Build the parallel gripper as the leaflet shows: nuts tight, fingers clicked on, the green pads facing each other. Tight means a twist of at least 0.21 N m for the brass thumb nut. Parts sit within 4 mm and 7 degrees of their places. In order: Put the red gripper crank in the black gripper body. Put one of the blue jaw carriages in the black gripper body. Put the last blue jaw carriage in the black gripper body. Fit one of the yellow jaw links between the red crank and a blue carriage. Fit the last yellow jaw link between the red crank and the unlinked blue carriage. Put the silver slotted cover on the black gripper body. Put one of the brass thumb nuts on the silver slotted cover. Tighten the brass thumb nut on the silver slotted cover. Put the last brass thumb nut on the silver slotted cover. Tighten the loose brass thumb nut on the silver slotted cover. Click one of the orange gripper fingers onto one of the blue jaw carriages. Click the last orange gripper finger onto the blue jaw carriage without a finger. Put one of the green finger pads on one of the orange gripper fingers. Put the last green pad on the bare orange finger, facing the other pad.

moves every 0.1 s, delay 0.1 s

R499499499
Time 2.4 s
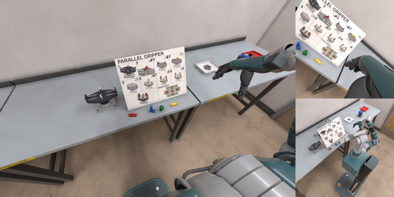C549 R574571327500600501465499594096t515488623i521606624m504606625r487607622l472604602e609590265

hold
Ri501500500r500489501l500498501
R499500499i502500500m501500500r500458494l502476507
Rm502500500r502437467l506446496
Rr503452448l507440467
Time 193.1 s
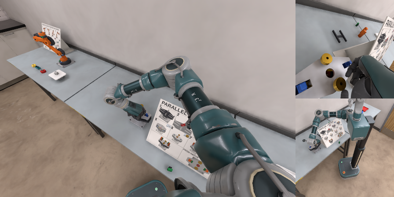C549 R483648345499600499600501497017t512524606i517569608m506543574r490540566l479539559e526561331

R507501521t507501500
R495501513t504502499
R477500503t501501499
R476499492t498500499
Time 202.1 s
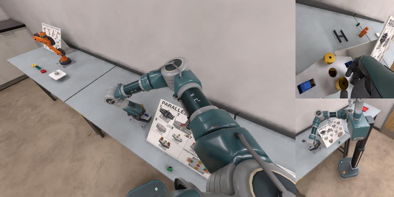C549 R483649347499600499600501497017t514524607i517569608m506543574r490540566l479539559e526562331

R493500512t504502499
R476499502t501501500
R477499491t499500500
R490499484
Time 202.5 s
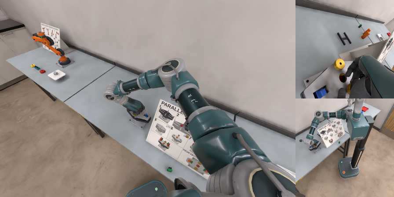C549 R479649351500600499600500496016t519525606i517569608m506543574r490540566l479539559e520563329

R501499480
R501499475t499500500
R496499471i499498500
R492499476i499494499
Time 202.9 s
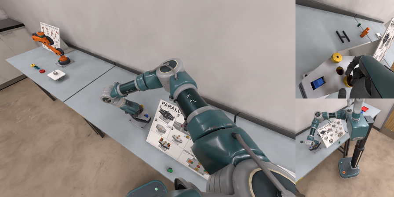C550 R478649345500600500600500497019t517525606i518574609m506543574r490540566l479539559e520563328

R503500488i500494498
R517501499
R520501508i500501500
R512500512
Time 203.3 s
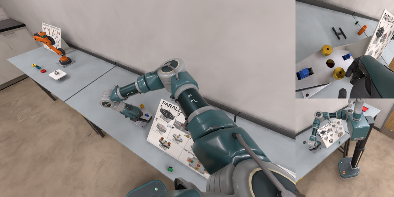C549 R480649341500600500600500496016t517525606i517568607m506543574r490540566l479539559e524563330

R504499515
R502499517
R506500520t504501499
R508500518
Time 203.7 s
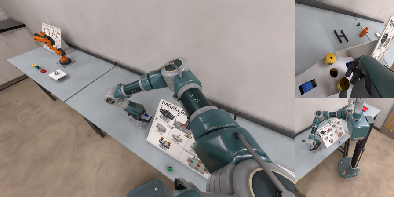C549 R483649347500600499600500497018t514523607i517569608m506543574r490540566l479539559e526563331

R497500510t503503498
R481499499t501502499
R479499490t499500500
R487499485
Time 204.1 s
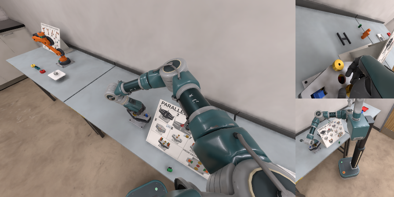C549 R480649351500600499600500496016t518525606i517569608m506543574r490540566l479539559e522563329

R495500483
R496500478500500500500
R492500476i500495499
R491500479i500493498
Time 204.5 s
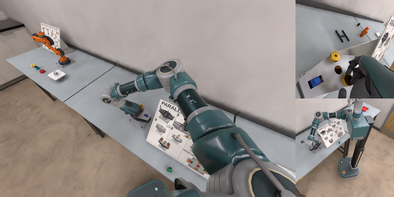C549 R478649345500600500600500496019t517525606i517574609m506543574r490540566l479539559e520563329

R503500489i500492498
R518500499
R521500507i500501500
R513500511i500502501
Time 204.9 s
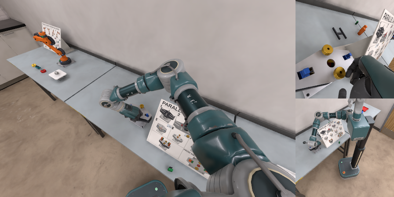C549 R478650341500600500600500496016t517525606i517567607m506543574r490540566l479539559e524563330

R504500514
R502500518
R506500520t504501500
R508500519t504502499
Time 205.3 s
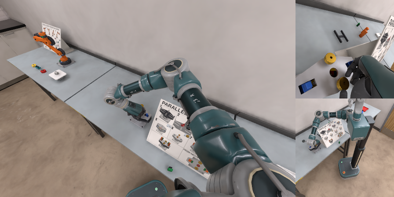C549 R483650347500600500600500497017t514524607i517569608m506543574r490540566l479539559e526563331

R497500511t504503499
R482500500t501502499
R479499490t499500500
R487499485
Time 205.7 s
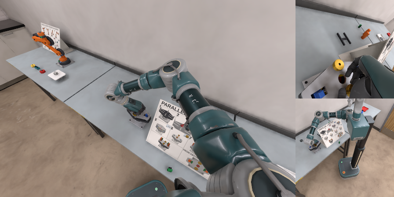C549 R481650351500600500600500496016t518525606i517569608m506543574r490540566l479539559e522564329

R495499482
R496500477
R493500472i498498499
R491500471
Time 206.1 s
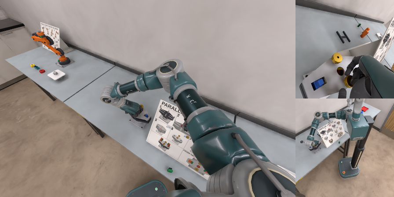C550 R478649347500600501600500497017t517525606i519571608m506543574r490540566l479539559e521563328

R502499485i499493498
R517501499i500496499
R521501509i500499500
R513500512i500501500
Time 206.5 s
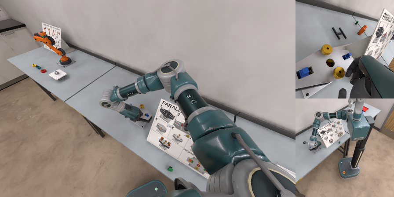C549 R478649341500600500600500497016t517525606i517568607m506543574r490540566l479539559e524564331

R504499514
R502499517
R505500521t505500499
R507500519t506501499
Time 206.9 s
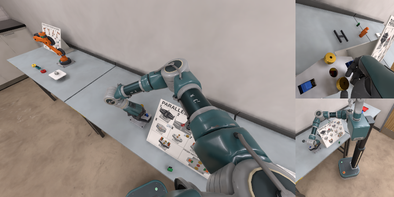C549 R483650347500600500600500497017t513524607i517569607m506543574r490540566l479539559e526563331

R498500511
R482499500t501501499
R479499490t499500500
R487499485
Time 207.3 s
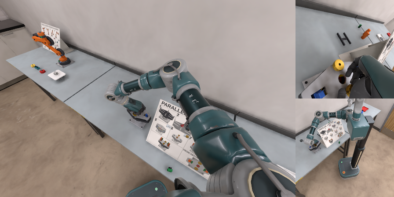C549 R481650351500600500600500496016t519525606i517569607m506543574r490540566l479539559e522564329

R496499482
R496500478t499500500e497498500
R492500474
R491499478i499494499
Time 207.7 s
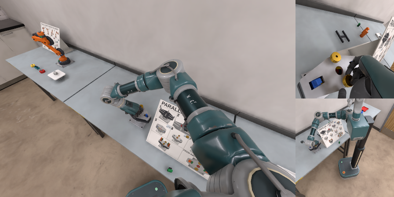C549 R478650345500600500600500496019t517525606i518573608m506543574r490540566l479539559e520563328

R503499488i500493499
R518500499i500496499
R521500508i499500500
R511499511i500501500
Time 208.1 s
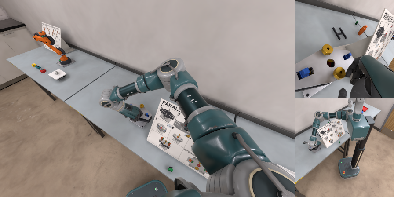C549 R480649341500600500600500496016t517525606i517568607m506543574r490540566l479539559e524562330

R498499510
R491499509i500501500
R492500506t503501500
hold
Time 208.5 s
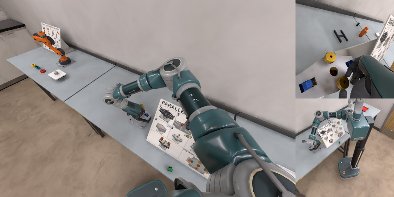C549 R481649346500600500600500496017t516524606i517569608m506543574r490540566l479539559e523562330

hold
Rt499500500
Rt500503500i500497500
R500498499t500505500i500495500
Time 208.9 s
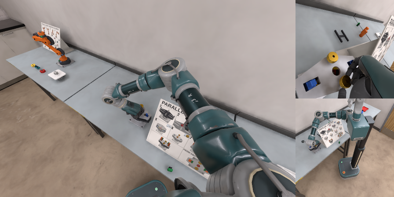C549 R480649346500600500600500496016t518525607i517569608m506543574r490540566l479539559e523562330

R500496499i500500499
Rt500501500i500501500
Rt500506496i501491496m500500499r500500499l500501499
Rt501514493i503482492m500500497r500500497l501500497
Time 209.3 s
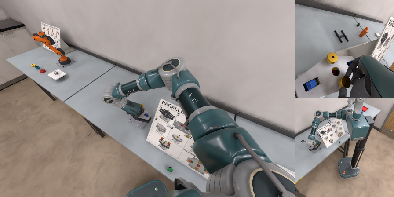C549 R480648346500600500600500496013t517528607i517569608m506543574r490540566l479539559e523562330

R500499499500501500500t502520489i504478487l501500497
R499499499500506500500i504479488m500500497r500500497l501501497
R499499499500511500500t502521489i503478488m500500497r500500497l501500497
R499499501500514500500m500500497l500500498
